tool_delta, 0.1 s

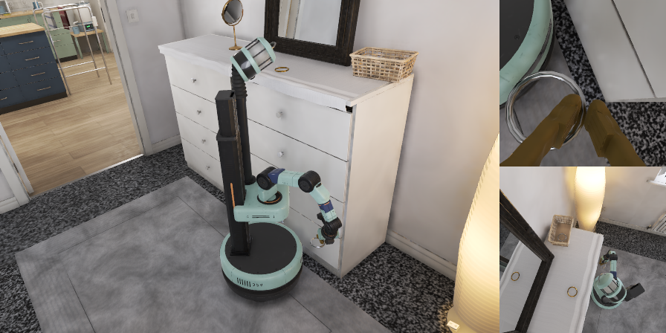R 264 1167 1206, -4 87 50, 100 1 7, 6. Camera 1495, -4 52 85, 100 7 0

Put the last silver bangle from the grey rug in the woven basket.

R510500483500500500494
